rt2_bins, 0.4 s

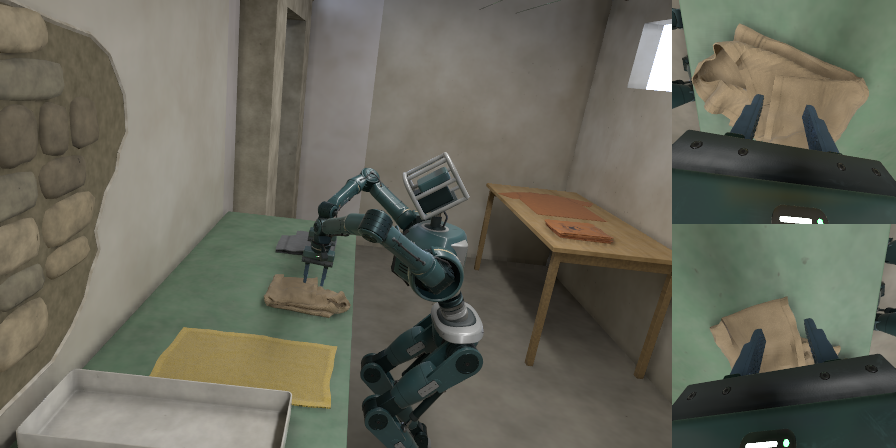R 446 -143 105, 9 -1 -100, -100 5 -9, 51. L 453 83 109, 10 0 -100, 99 -4 10, 51. Base. Camera 428 1711 866, -2 -95 -31, -100 -1 10

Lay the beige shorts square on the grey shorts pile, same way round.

0 132 127 96 129 133 128 136 129 127 99 129 132 127 136 128 128 128
